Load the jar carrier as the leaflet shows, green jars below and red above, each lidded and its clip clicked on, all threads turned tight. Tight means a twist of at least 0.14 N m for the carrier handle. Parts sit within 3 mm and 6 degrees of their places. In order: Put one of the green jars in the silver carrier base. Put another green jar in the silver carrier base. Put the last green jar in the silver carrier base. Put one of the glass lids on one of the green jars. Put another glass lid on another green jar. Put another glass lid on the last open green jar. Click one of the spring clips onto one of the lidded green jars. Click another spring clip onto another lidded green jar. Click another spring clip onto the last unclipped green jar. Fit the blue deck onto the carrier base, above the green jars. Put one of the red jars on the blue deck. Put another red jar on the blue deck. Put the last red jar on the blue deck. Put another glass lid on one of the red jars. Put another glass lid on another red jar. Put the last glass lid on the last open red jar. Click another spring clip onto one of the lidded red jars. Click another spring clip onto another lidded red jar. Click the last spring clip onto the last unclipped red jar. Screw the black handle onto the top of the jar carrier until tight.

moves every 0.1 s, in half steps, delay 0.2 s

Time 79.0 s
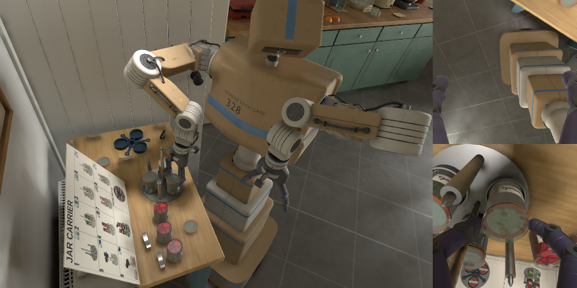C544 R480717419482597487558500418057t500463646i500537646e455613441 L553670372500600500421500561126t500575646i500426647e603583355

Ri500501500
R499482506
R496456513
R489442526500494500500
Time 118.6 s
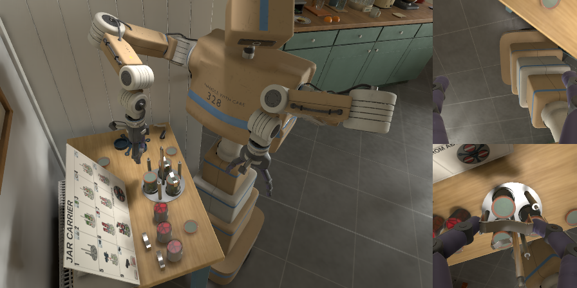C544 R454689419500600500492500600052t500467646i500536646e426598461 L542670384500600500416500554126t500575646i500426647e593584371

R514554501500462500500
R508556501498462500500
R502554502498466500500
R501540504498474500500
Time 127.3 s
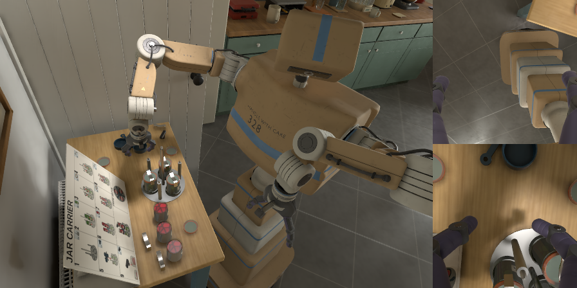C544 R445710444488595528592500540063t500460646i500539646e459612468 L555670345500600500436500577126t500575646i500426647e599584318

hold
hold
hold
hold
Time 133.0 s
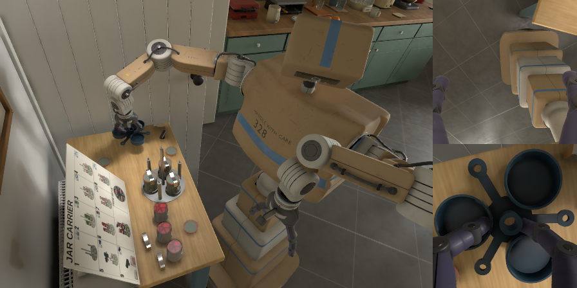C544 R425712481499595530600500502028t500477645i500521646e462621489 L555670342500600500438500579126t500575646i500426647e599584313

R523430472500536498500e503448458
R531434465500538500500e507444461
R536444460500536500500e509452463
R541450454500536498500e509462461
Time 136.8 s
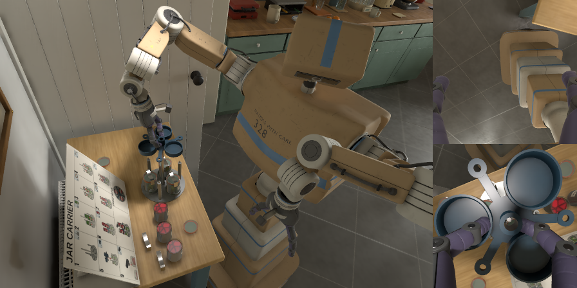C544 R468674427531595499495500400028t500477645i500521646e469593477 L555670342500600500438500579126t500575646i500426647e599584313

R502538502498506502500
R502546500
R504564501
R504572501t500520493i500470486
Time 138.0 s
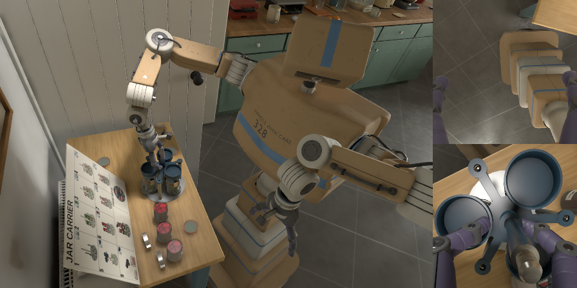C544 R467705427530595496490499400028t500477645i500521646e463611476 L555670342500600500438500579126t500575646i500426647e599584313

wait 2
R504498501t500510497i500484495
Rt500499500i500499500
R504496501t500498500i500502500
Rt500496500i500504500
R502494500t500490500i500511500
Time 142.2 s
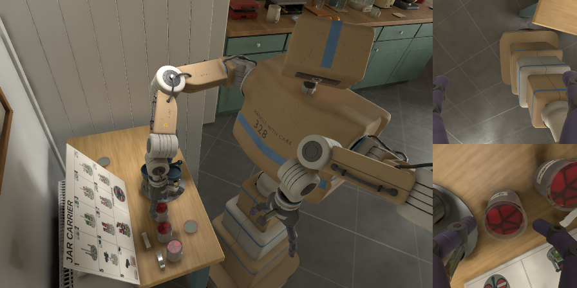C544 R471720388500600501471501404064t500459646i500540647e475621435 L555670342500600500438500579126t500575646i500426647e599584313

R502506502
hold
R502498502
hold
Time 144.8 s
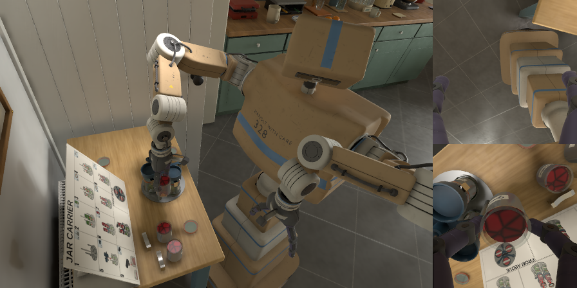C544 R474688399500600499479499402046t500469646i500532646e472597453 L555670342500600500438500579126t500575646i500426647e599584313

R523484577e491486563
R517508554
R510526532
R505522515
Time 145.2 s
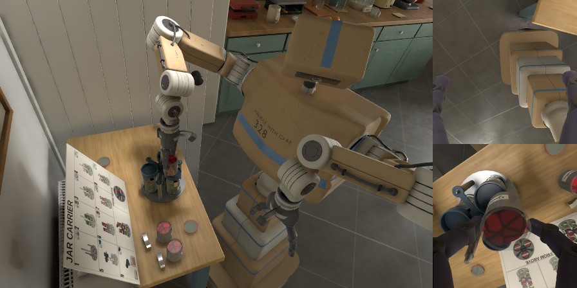C544 R479683416500600499483499402046t500469646i500532646e469595467 L555670342500600500438500579126t500575646i500426647e599584313

hold
hold
hold
hold
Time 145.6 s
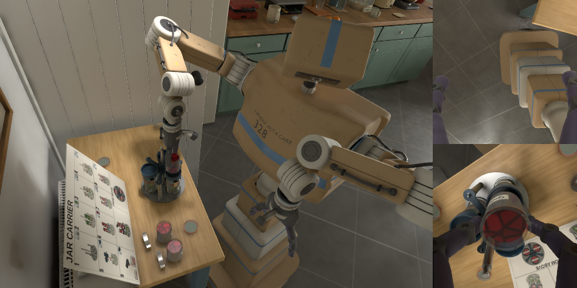C544 R479687418500600500483500402046t500469646i500532646e468597467 L555670342500600500438500579126t500575646i500426647e599584313

hold
R504496499
hold
hold
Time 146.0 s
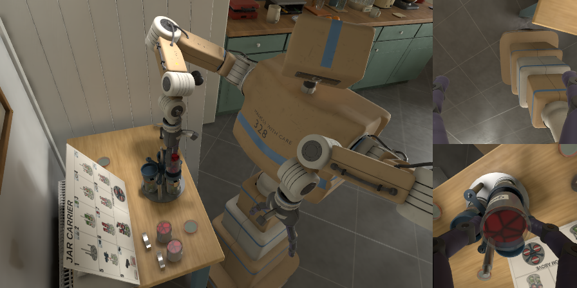C544 R480687418500600500483500402046t500469646i500532646e468597467 L555670342500600500438500579126t500575646i500426647e599584313

hold
R502518502
R500536502
R500534502
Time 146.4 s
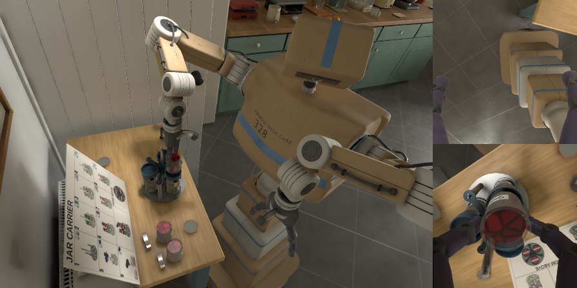C544 R480690418500600500483500402046t500469646i500532646e468598466 L555670342500600500438500579126t500575646i500426647e599584313

R502522502
R504508503
hold
hold
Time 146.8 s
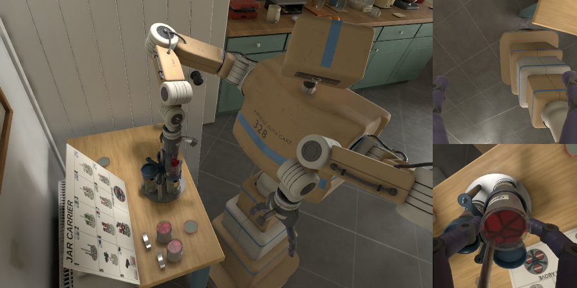C544 R479694418500600500483500402046t500469646i500532646e467601465 L555670342500600500438500579126t500575646i500426647e599584313

hold
R502500500t500509498i500487497
Rt500501500i500499500
Rt500498500i500502500
Rt500496500i500504500
Rt500492500i500508500
Rt500492500
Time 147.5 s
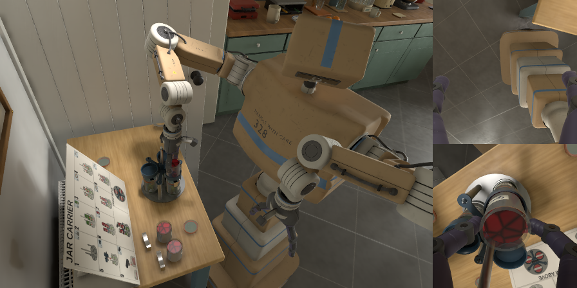C544 R480695418500600500483500402053t500465646i500535646e467602465 L555670342500600500438500579126t500575646i500426647e599584313

Rt500495500i500504500
hold
R502484500
R502460500
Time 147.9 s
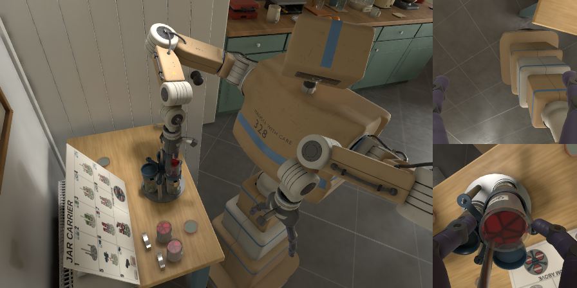C544 R480694418500600500483500402064t500459646i500540646e467602465 L555670342500600500438500579126t500575646i500426647e599584313

R500440488
R499430469e524456482
R500448445
R500484423
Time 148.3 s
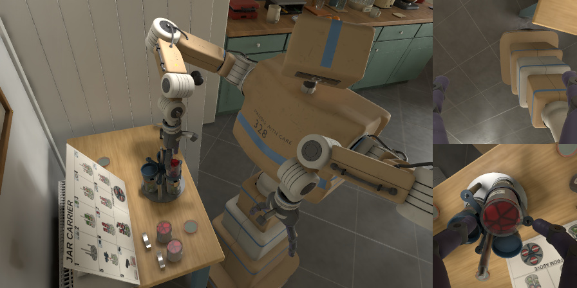C544 R479682414500600500483500402064t500459646i500540646e469595465 L555670342500600500438500579126t500575646i500426647e599584313

R499520414
R499542416
R500554423
R499558429
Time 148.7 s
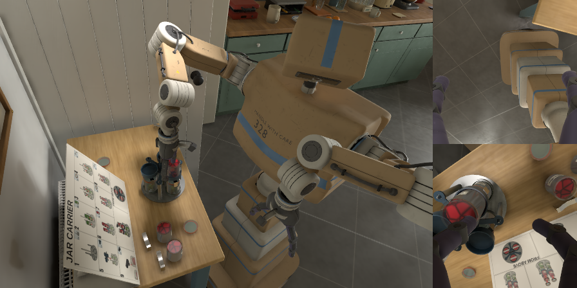C544 R478688395501600501483501402064t500459646i500540646e474597448 L555670342500600500438500579126t500575646i500426647e599584313

R499560429
R497564426
R498560431
R497556438
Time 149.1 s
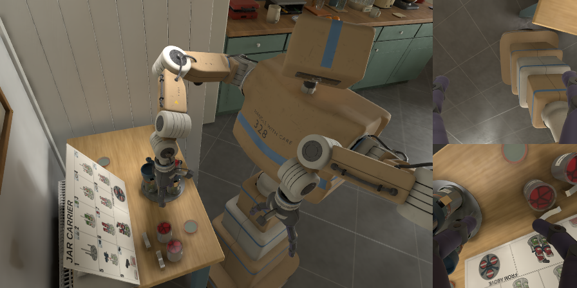C544 R478699381501600501483501402064t500459646i500540646e480608431 L555670342500600500438500579126t500575646i500426647e599584313

R497550449
R498542463
R500530478
hold
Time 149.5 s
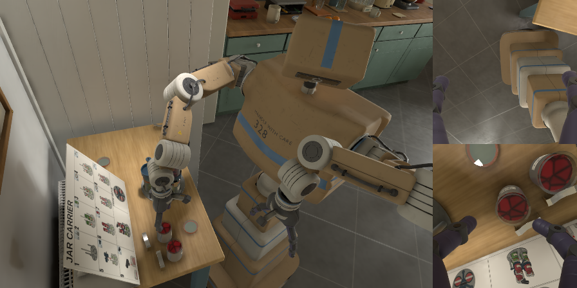C544 R477710369501600501483501402064t500459646i500540646e490619419 L555670342500600500438500579126t500575646i500426647e599584313

hold
hold
hold
R501498504
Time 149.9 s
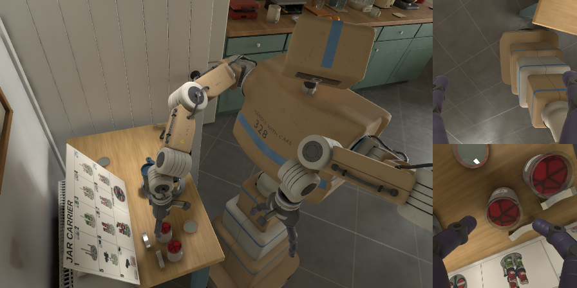C544 R477712368500600500483500402064t500459646i500540646e492621418 L555670342500600500438500579126t500575646i500426647e599584313

R501498506
hold
R501498506
R501498506
hold
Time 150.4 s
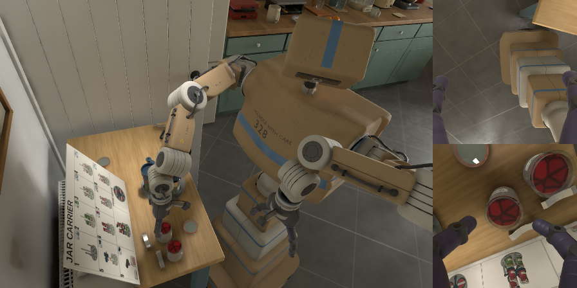C544 R477712368500600500483500402064t500459646i500540646e491621418 L555670342500600500438500579126t500575646i500426647e599584313

hold
R501518504
R501536506500498502500
R501538506
R501528504
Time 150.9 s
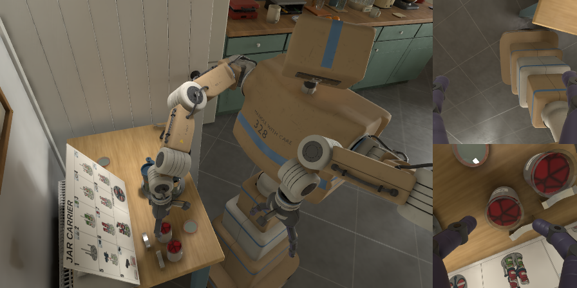C544 R477717368500600500483500401064t500459646i500540646e492624418 L555670342500600500438500579126t500575646i500426647e599584313

R503522505
R501514504
R501508504
hold
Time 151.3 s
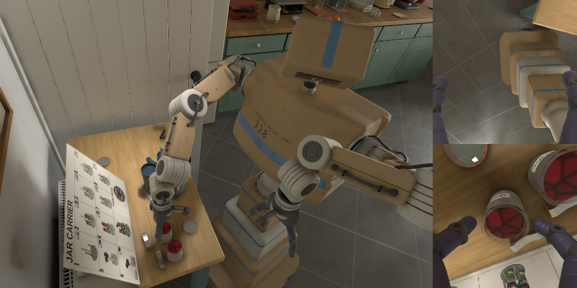C544 R477722368500600500484500401064t500459646i500540646e493628417 L555670342500600500438500579126t500575646i500426647e599584313

hold
hold
Rt500505500i500495500
hold
Rt500505500i500495500
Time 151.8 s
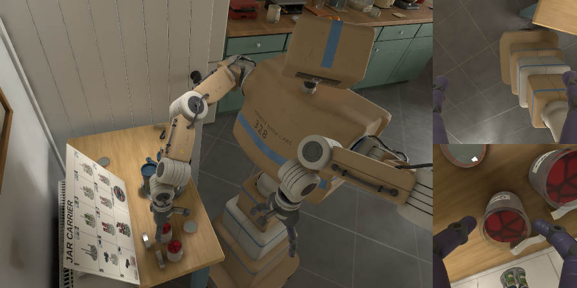C544 R477723368499600500484500401063t500460646i500539646e493629417 L555670342500600500438500579126t500575646i500426647e599584313

Rt500505500i500495500
Rt500505500i500495500
Rt500505500i500495500
Rt500501500i500499500
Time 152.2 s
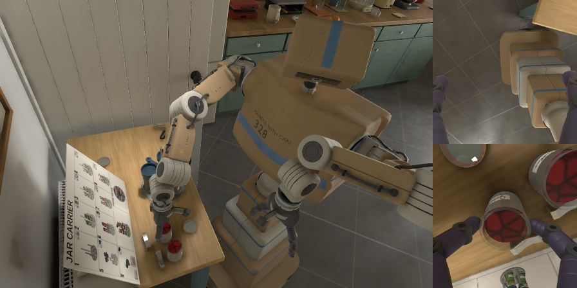C544 R477723368499600500484500401050t500467646i500533647e493629417 L555670342500600500438500579126t500575646i500426647e599584313

Rt500507499i500490498
Rt500513497i500480495
Rt500517495i500474492
R501482506i500476493
R500454510t500518495i500474492
R494428519
R490414533
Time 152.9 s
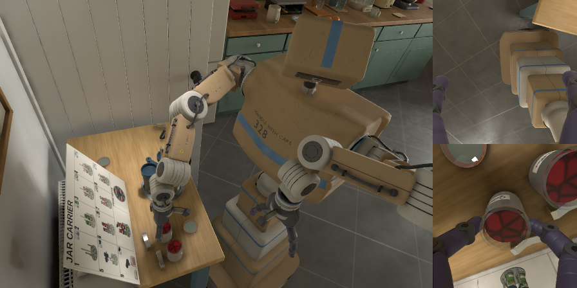C544 R477718369499600500484500401046t500469646i500532646e491625418 L555670342500600500438500579126t500575646i500426647e599584313

R483410548
R478412563
R474422575
R471432582
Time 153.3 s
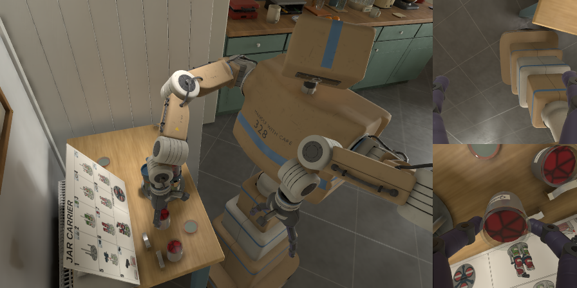C544 R473701377499600499484499401046t500469646i500532646e482611429 L555670342500600500438500579126t500575646i500426647e599584313

R468440586e464456577
R468446590e471454580
R467452594e477460581
R465452595e481468584
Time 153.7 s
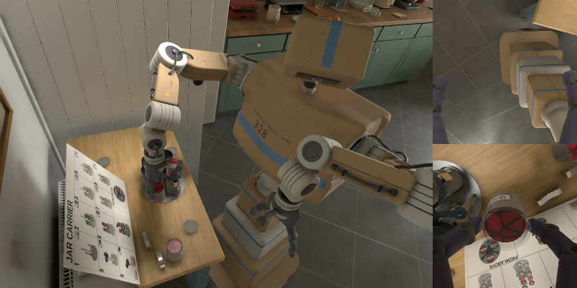C544 R467688395499600499484499401046t500469646i500532646e473601447 L555670342500600500438500579126t500575646i500426647e599584313

R468466590e484482578
R468484588500502498500e485494572
R475508571e486506554
R486530542
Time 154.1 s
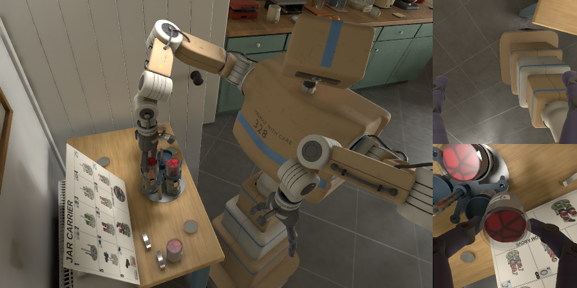C544 R460681411499600499484499401046t500469646i500532646e469596466 L555670342500600500438500579126t500575646i500426647e599584313

R497532518
R501514504502500500500
hold
hold
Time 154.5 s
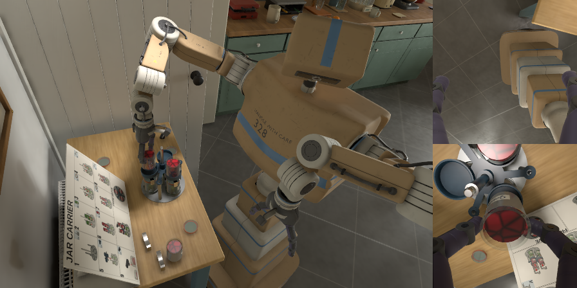C544 R457687420500600499483499401046t500469646i500532646e467599470 L555670342500600500438500579126t500575646i500426647e599584313

hold
hold
hold
R503496496
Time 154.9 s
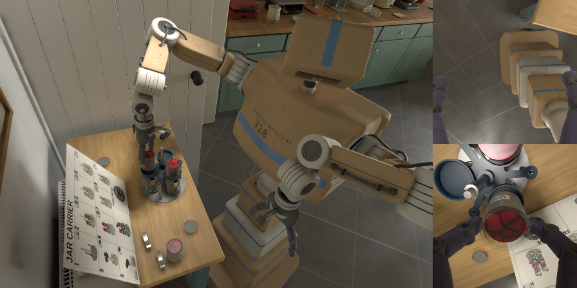C544 R457687420500600500483500401046t500469646i500532646e467599470 L555670342500600500438500579126t500575646i500426647e599584313

hold
hold
hold
R504516503
R504534503
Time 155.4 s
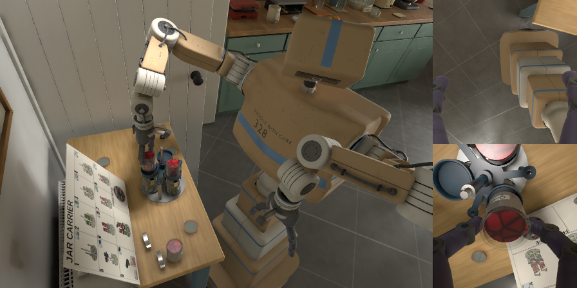C544 R457687419500600500483500401046t500469646i500532646e467599469 L555670342500600500438500579126t500575646i500426647e599584313

R504534503
R502520500
R504508503
hold
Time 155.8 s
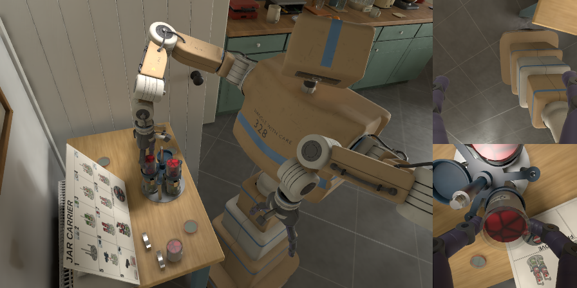C544 R457694419500600500483500401046t500469646i500532646e465603469 L555670342500600500438500579126t500575646i500426647e599584313

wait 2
R502498500t500513497i500480495
Rt500504499i500493499
Rt500499500i500501500
Rt500497500i500503500
Rt500495500i500505500
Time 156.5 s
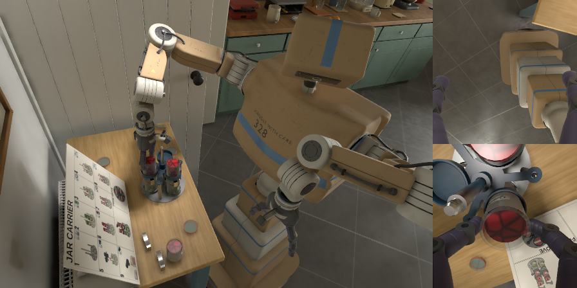C544 R457694419500600500483500401049t500467646i500533646e465603469 L555670342500600500438500579126t500575646i500426647e599584313

Rt500492500i500508500
Ri500506500
Rt500497500i500503500
R502492500
R504468499
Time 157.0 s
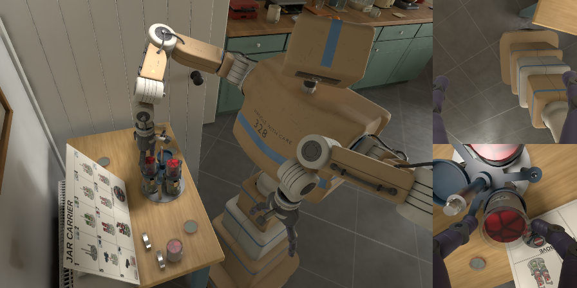C544 R457694419500600500483500401064t500459646i500540646e465603469 L555670342500600500438500579126t500575646i500426647e599584313

R507440493
R515426472
R526426448500502500500e527458450
R538458426499508496500e529474428
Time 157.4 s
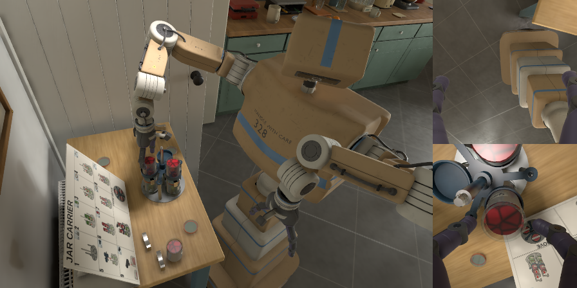C544 R458686418500600500483500402064t500459646i500540646e468598468 L555670342500600500438500579126t500575646i500426647e599584313

R545492410497518491500e528494414
R546518405496526487500e522516411
R543532406495532485500e516536420
R543544410493534484500
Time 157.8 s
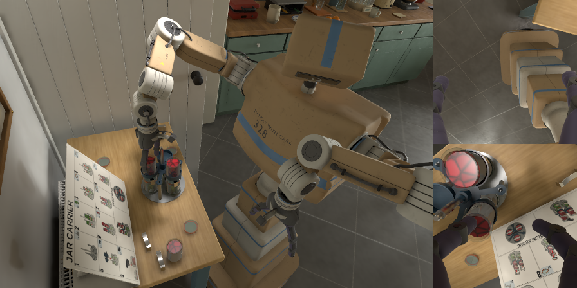C544 R466680401504600499474500403064t500459646i500540646e473595451 L555670342500600500438500579126t500575646i500426647e599584313

R542548414491534484500
R542548414491536484500
R540548416488536486500
R540548416488534488500
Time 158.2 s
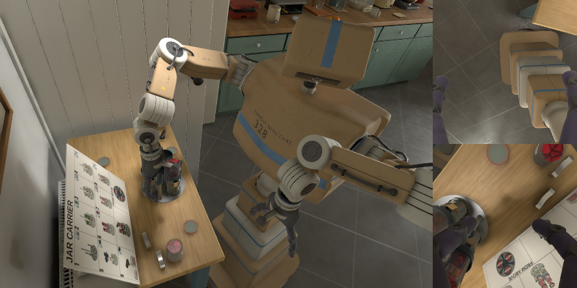C544 R475689380515599492450501413064t500459646i500540646e477607437 L555670342500600500438500579126t500575646i500426647e599584313

R539548418488534490500
R538554424486534489500
R532556433485532491500
R520554457487526494500
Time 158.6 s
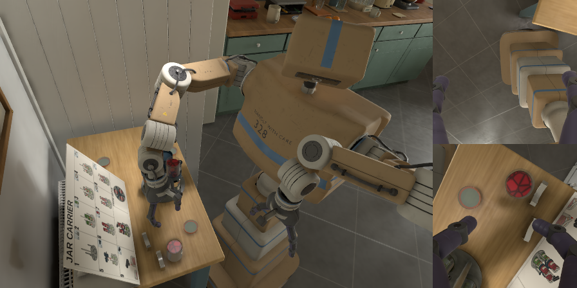C544 R484700361521596481430501429064t500459646i500540646e482620427 L555670342500600500438500579126t500575646i500426647e599584313

R510550479491520494500
R503530496494512497500
R502508502
hold
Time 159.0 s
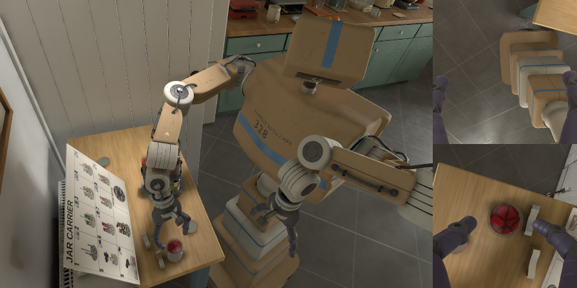C544 R488712352522593471419501442064t500459646i500540646e483629425 L555670342500600500438500579126t500575646i500426647e599584313

R501498504
hold
hold
R499498506
hold
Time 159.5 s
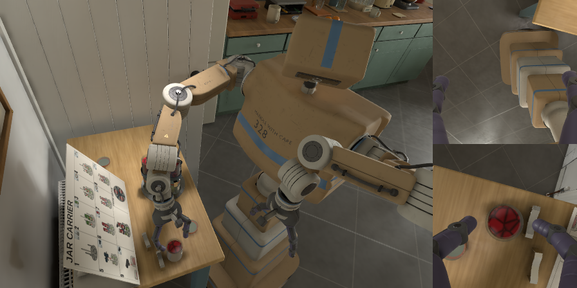C544 R488712352521593470418500442064t500459646i500540646e482630426 L555670342500600500438500579126t500575646i500426647e599584313

R501498506
hold
hold
hold
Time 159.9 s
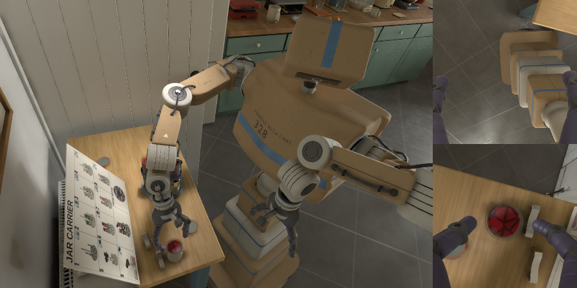C544 R487712353521593470418500442064t500459646i500540646e482630426 L555670342500600500438500579126t500575646i500426647e599584313

R501518504
R502536502
R502536502
R501530504
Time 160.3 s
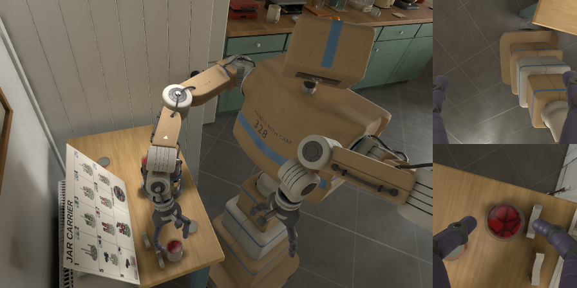C544 R487716352522593470418500442064t500459646i500540646e483632425 L555670342500600500438500579126t500575646i500426647e599584313

R501522504
R503514505
R501506504
hold
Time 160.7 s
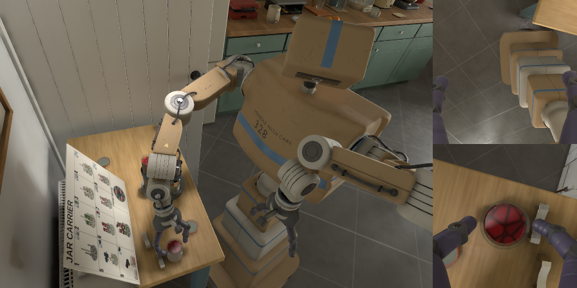C544 R488722352522593470418500442064t500459646i500540646e484636425 L555670342500600500438500579126t500575646i500426647e599584313

hold
R502496502
hold
hold
Rt500505500i500495500
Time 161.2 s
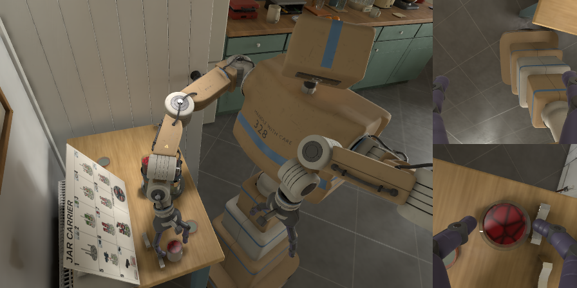C544 R487723352521593470418500442064t500459646i500540646e485636424 L555670342500600500438500579126t500575646i500426647e599584313

hold
Rt500505500i500495500
Rt500505500i500495500
Rt500505500i500495500
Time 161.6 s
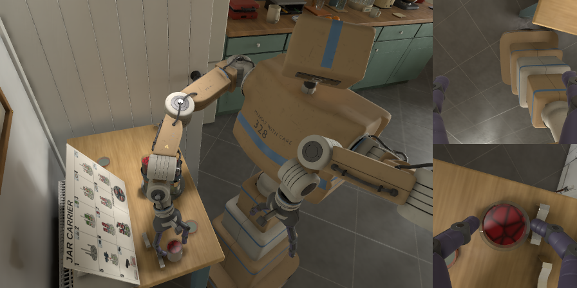C544 R487723352521593470418500442055t500464646i500536646e485636424 L555670342500600500438500579126t500575646i500426647e599584313

Rt500505500i500495500
Rt500501500i500499500
Rt500506499i500490498
Rt500513497i500481495
Rt500517496i500475493
R501492504t500517495
R501468504t500518495i500475493
